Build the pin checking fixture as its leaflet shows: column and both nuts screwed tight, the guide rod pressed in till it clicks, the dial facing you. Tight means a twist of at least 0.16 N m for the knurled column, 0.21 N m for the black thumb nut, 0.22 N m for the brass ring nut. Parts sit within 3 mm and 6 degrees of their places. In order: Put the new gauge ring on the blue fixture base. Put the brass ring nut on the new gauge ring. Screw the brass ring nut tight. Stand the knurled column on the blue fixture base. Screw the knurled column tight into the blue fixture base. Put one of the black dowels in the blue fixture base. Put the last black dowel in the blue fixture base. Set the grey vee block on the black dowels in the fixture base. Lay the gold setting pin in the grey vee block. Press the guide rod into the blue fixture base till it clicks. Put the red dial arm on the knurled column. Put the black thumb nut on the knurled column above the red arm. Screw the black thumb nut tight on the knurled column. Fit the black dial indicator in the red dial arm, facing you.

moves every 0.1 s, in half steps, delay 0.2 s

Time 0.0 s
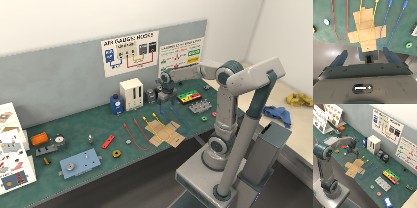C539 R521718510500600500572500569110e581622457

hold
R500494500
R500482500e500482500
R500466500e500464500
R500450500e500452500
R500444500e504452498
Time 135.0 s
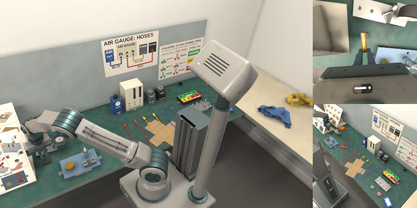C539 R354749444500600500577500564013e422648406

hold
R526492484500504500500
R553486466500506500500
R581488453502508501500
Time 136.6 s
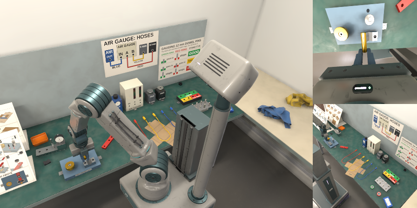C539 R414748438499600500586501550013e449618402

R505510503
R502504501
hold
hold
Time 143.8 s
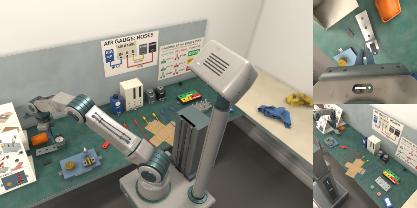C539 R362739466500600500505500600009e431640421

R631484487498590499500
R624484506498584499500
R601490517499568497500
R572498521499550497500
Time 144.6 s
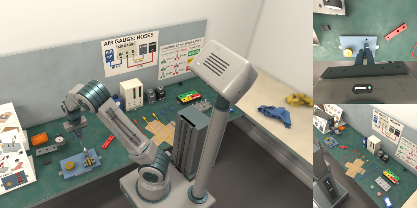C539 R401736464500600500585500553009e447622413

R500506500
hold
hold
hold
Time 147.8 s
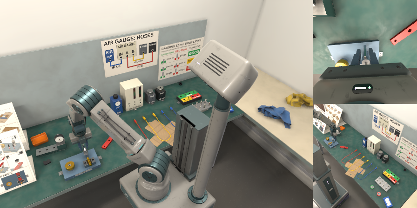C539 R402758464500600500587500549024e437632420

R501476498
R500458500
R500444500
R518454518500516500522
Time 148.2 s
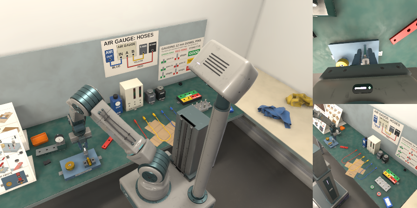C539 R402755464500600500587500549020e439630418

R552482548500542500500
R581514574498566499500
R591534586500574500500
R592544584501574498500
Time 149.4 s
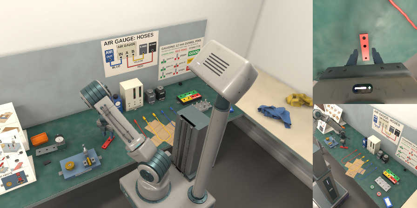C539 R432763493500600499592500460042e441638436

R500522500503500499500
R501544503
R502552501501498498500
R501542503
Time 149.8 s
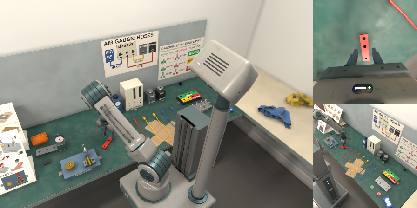C539 R432764493500600500592500460042e441638437

R501524498
R500510500
hold
hold
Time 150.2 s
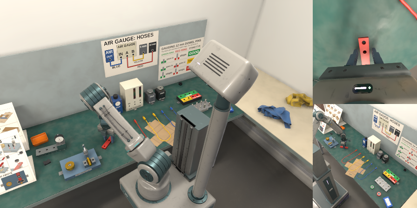C539 R432773493501600501592500461042e439644440

R500498500500500500476
hold
hold
hold
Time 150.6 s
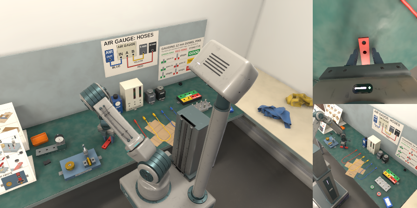C539 R432773493501600501592500461027e439644440

R500498500
R500480500
R500460500
R500438500
R500428500
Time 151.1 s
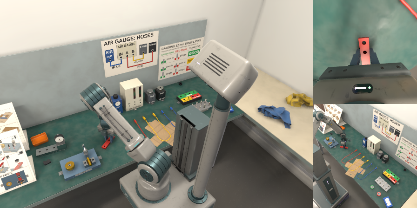C539 R432771493501600501592500461027e439641439

R500430500
R501444498
R501468498
R500488500
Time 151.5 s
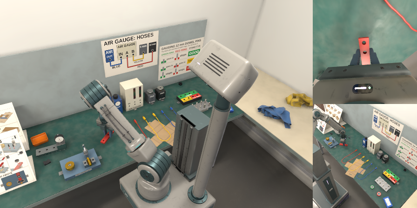C539 R432757493500600501592500461027e443634433

hold
hold
R482484478500480500500
R462468450500458500500
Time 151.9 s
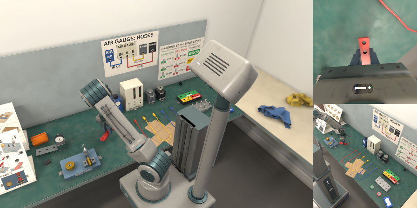C539 R432754493501600501592500461027e443633432

R439460420500438500500
R427464401497430501500
R419462395497426501500
R419460397498430499500
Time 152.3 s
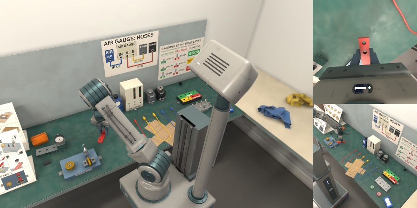C539 R424749482500600501600500491027e445626422

R436466414500442500500
R452478436500456500500
R469492460499470502500
R479502476498480499500
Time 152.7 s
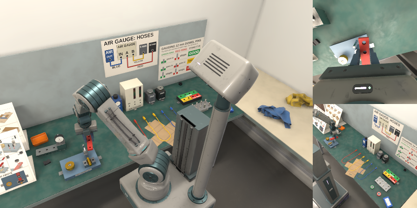C539 R409742462500600501593500536027e447621411

R490508488500488500500
R496508496500494500500
R501506498
hold
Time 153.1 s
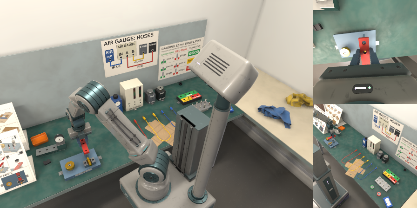C539 R405742458500600500588500548027e447621411

hold
hold
R502500501499498502500
R503504499
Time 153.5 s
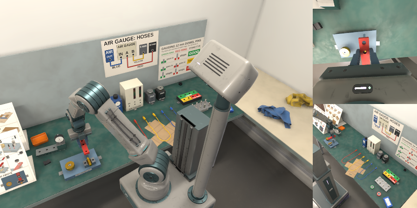C539 R406743457500600500588500548027e446622411

R503508499
R501514498
R500516500
R500516500
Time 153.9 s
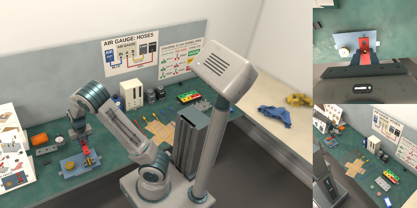C539 R406744457499600500587501549027e446622412

R500514500
R500512500
R500512500
R500514500
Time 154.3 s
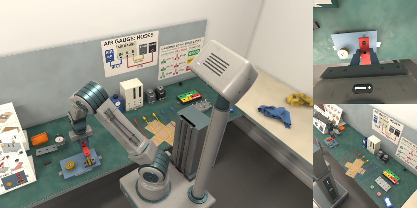C539 R406747457499600500587501549027e444623413

R500522500
R500526500
R500518500
hold
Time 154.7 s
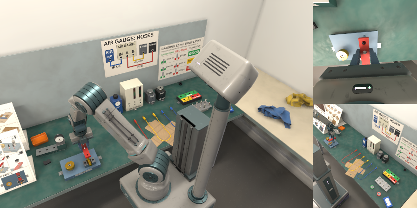C539 R406752458499600500587501549027e442626414

hold
hold
R501500498500500500515
R501502498500500500513
R500500500
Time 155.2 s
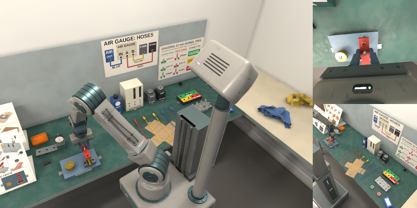C539 R406752458499600500587501549029e442626414

hold
hold
R500488500
R500476500
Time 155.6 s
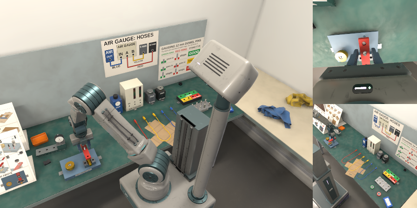C539 R406752457499600500587501549040e442626414

R500462500
R500458500500500500506
R500462500
R500474500
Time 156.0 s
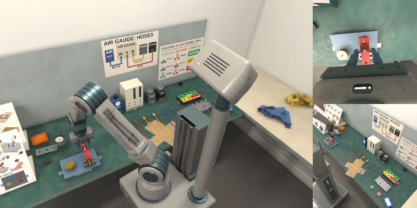C539 R406747457499600500587501549042e445623412

R500486500
hold
hold
hold
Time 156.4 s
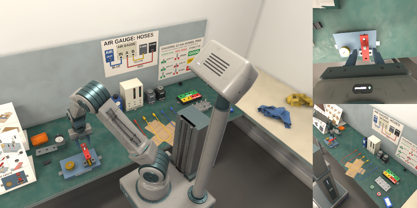C539 R406742457499600500587501549046e447621411

B498500500
B492500500
B484500499
B475500498
B466500497
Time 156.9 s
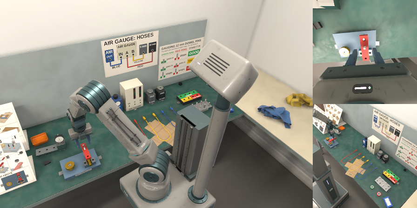C539 R407742458499600500587500549046e449621413

B457500496
B450500496
B444500495
B438500495
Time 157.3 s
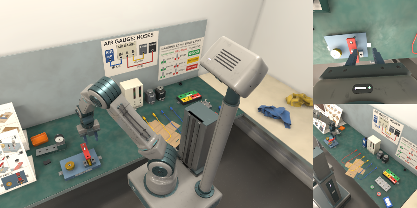C539 R417742466499600500587500549046e458621420

B433501495
B429501495
B426501495
B425500497
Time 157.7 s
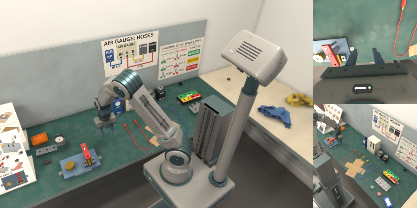C539 R438742482499600500588501548046e478621435

B424500496
B425500495
B426501494
B429501495
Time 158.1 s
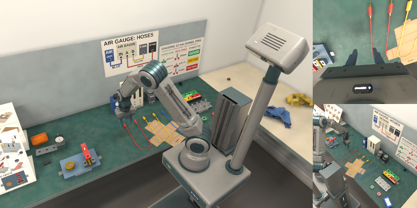C539 R466742503499600500589501546046e509621458

B433500496
B439500498
B444500497
B451500496
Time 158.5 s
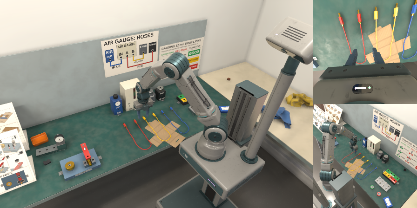C539 R491742521499600500589501545046e532621475

B458500497
B466500498
B475500498
B484500499
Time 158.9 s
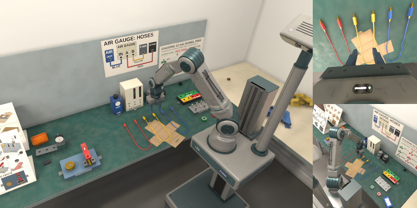C539 R506742532499600500590501544046e544621483

B493500499
hold
hold
hold
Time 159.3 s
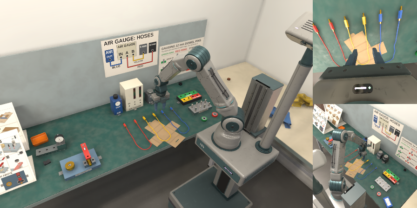C539 R512742536499600500590501544046e551621488

hold
R512504529502500501500
R524510560506500502500
R535514591507500503500
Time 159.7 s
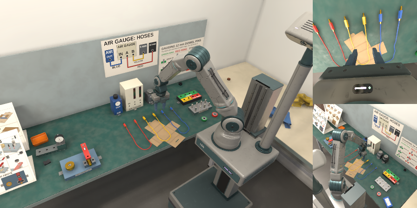C539 R512742536499600500590501544046e550621488

R539514602509500504500
R543512608509500504500
R545510608509500504500
R542510609508500506500
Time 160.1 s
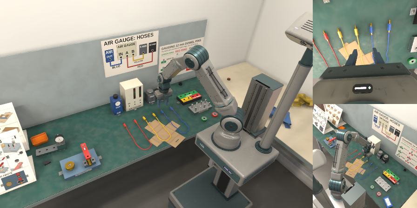C539 R519745555497600505590500544046e551625499

R541510607508500506500
R542510609509500504500
R543510608509500504500
R542512609511500505500
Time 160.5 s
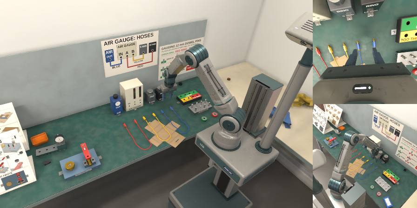C539 R528747577494599511590501544046e555630512

R542510610511500505500
R543510608509500504500
R543510608509500504500
R543512608511500505500
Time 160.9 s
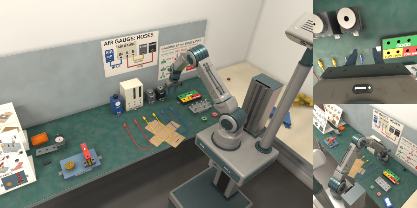C539 R536749600491598517590500544046e560637526

R542512609511500505500
R542512609511500505500
R542514609509500504500
R543514608509500504500
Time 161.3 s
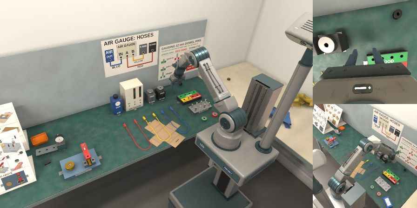C539 R545752622488596524590500544046e566647538

R541516607511500505500
R541518607510500507500
R539522602508500506500
R534528584509500504500
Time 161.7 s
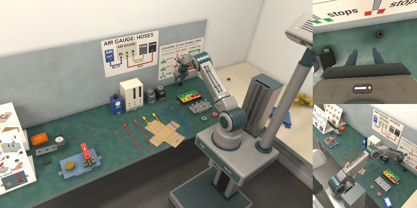C539 R552754641486595529590500544046e572658547

R522532560507500503500
R511520531
R503508512
hold
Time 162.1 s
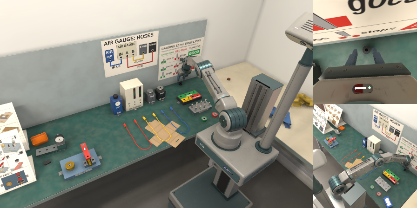C539 R559761659483593534590500544046e581679557

hold
R500522496503500499500
R499544491
R498554490502500501500
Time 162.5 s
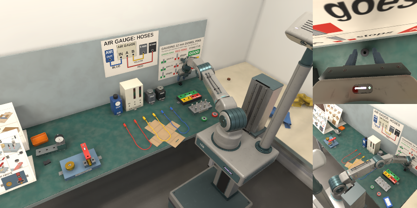C539 R559761660483592534590500544046e580679557

R497546497
R500526500
R500508500
hold
